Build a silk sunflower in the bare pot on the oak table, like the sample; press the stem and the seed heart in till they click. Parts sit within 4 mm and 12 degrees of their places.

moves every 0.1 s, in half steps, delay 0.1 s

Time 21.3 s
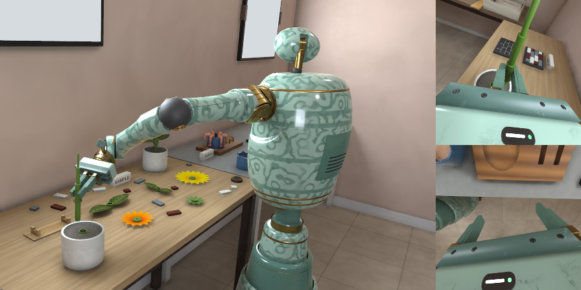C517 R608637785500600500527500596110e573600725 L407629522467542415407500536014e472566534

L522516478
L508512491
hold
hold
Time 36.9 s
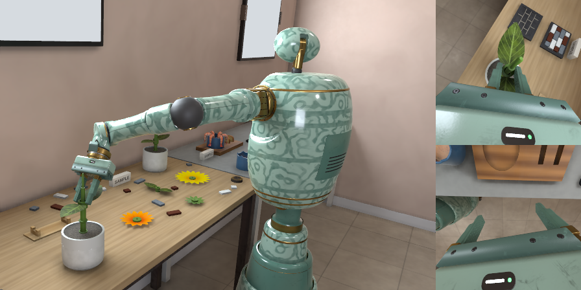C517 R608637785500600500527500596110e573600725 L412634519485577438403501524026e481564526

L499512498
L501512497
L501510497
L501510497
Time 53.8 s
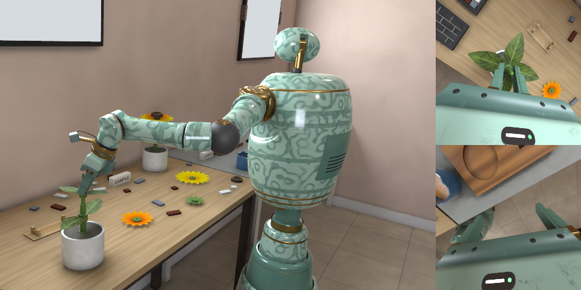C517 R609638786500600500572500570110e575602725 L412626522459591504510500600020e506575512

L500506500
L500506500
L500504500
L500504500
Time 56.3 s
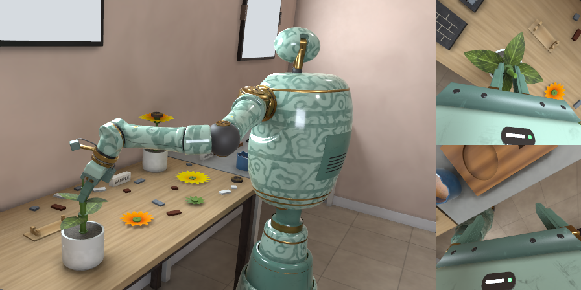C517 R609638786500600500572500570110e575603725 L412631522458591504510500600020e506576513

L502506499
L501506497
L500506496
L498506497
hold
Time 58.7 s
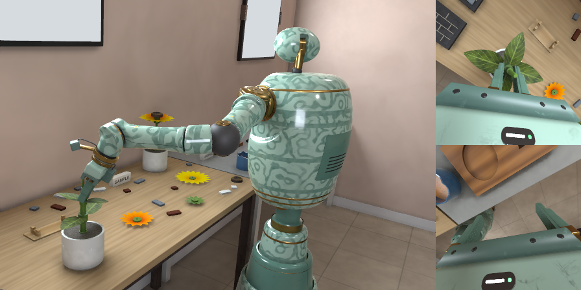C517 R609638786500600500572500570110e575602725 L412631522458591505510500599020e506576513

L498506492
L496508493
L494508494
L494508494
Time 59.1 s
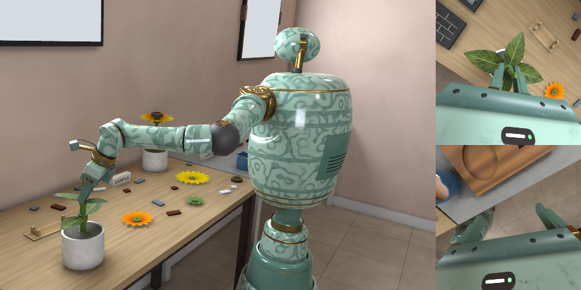C517 R609639786500600500572500570110e575602725 L412631521459591505510499599020e506576513

L493508495
L494508497
L496508500
L494508501
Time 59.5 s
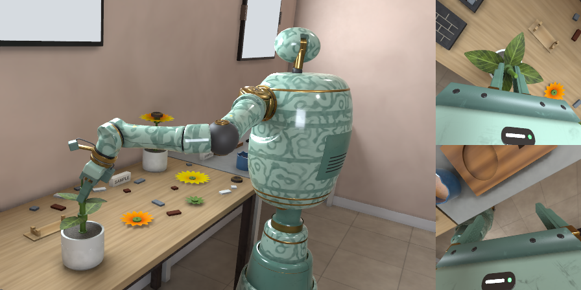C517 R609638786500600500572500570110e575602725 L411631521459591505510499599019e505576513

L494508501
L497508502
L498508504
L497506506
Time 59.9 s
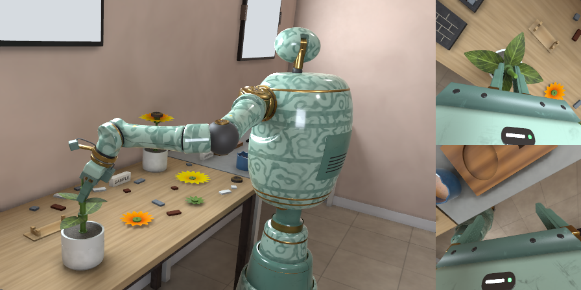C517 R609638786500600500572500570110e575602725 L411631522459591504510500600019e505576513

hold
L498506508
L501506509
hold
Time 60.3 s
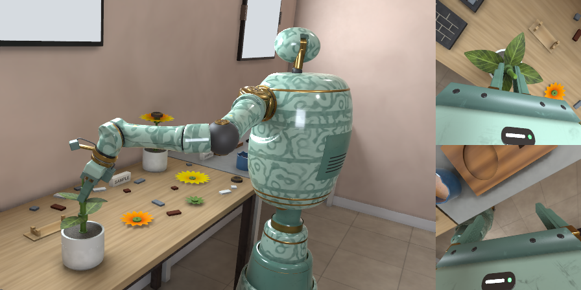C517 R609638785500600500572500570110e575602725 L411631522459591503509501600019e505575513

L501506506
L505506504
L505506504
L505506504
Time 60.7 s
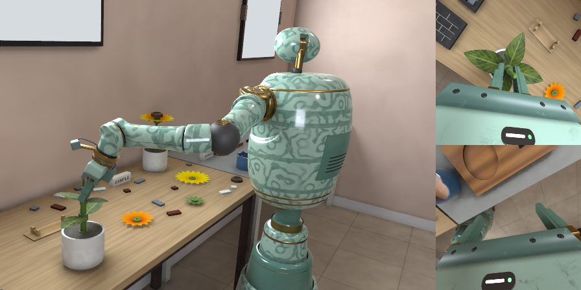C517 R609638785500600500572500570110e575602725 L412631522458591503509501600019e506575512

L505506501
L506506499
L506506499
L505506497
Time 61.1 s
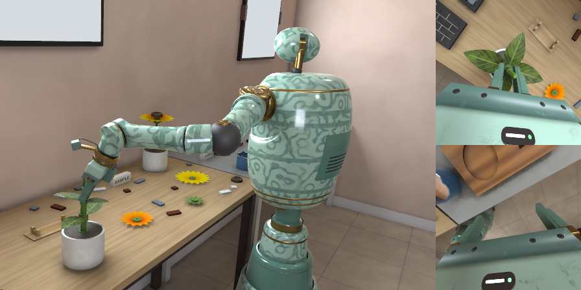C517 R609638785500600500572500570110e575602725 L412631522458591504510500600019e507576512

L507506496
L506506494
L506506494
L505506493
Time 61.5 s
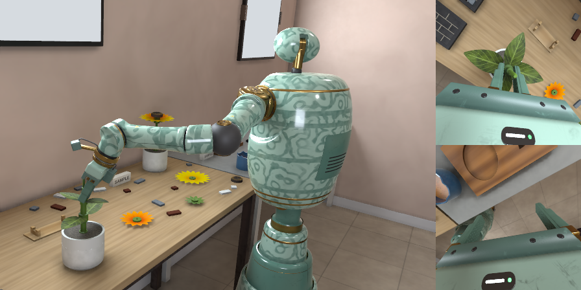C517 R609638786500600500572500570110e575602725 L412631522458591505510500599019e507576512

L504506491
L505506488
L503506489
L502508487
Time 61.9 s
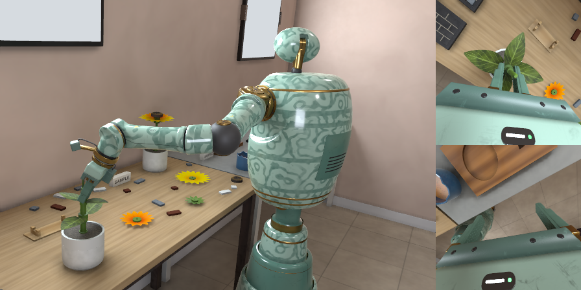C517 R609638786500600500572500570110e575602725 L412631521458591505510499599019e507576512

L500508488
L498508489
hold
L497508490
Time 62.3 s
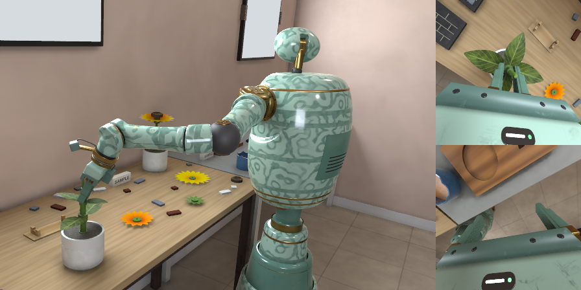C517 R609639786500600500572500570110e575602725 L412631521458591506510499599020e506576513

L495508491
L496508493
L497508495
L494508497
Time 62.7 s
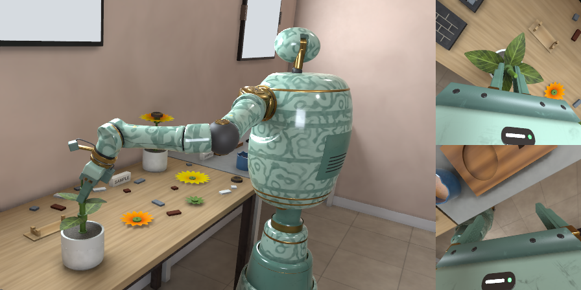C517 R609639786500600500572500570110e575602725 L411631521459591505510499599020e505575513

L495508499
L495508499
L496508500
L497508502
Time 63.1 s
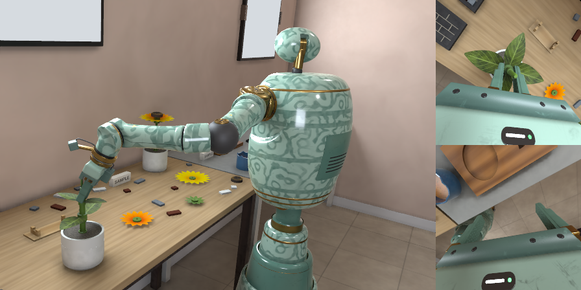C517 R609638786500600500572500570110e575602725 L411631521459591505510500599020e505575513

L497508502
L495508503
L495506503
L496506505
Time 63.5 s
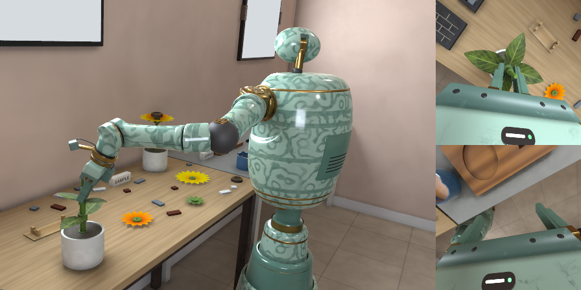C517 R609638786500600500572500570110e575602725 L411631522459591504510500600020e505575513

L497508506
L498506508
L500506507
L500506507
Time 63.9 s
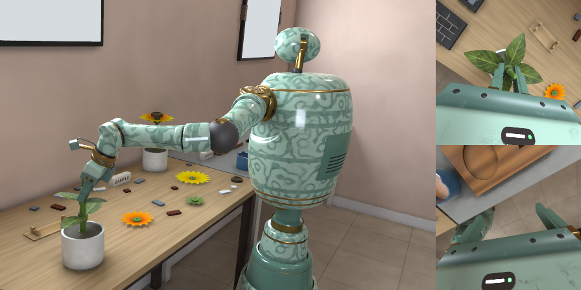C517 R609638785500600500572500570110e575602725 L411631522459591503509501600020e505575513

L501506509
L502506508
L503506505
L504506507
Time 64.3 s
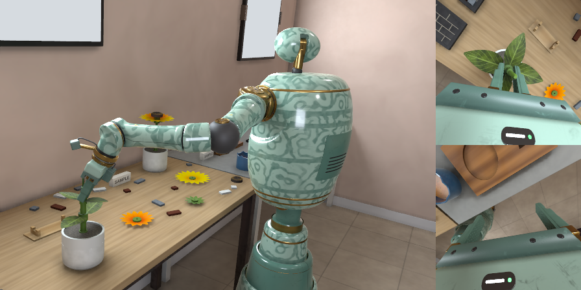C517 R609638785500600500572500570110e575602725 L412631522458591503509501600019e505575512

L503506505
L505506504
L506506503
L505506501
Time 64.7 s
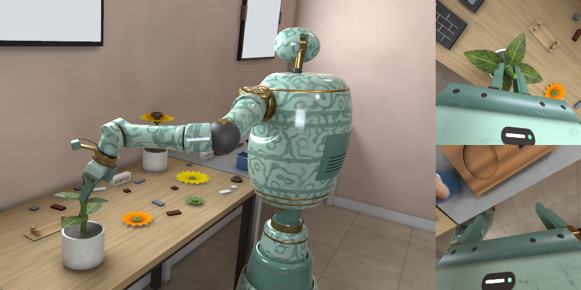C517 R609638785500600500572500570110e575602725 L412631522458591503510501600019e506575512

L506506499
L506506499
L506506499
L507506496
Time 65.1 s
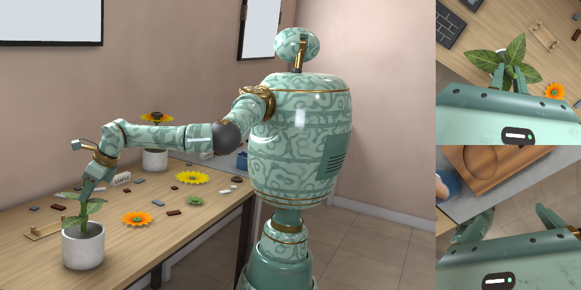C517 R609638786500600500572500570110e575602725 L412631522458591504510500600019e507575512

hold
L506506494
L505506493
L504506491
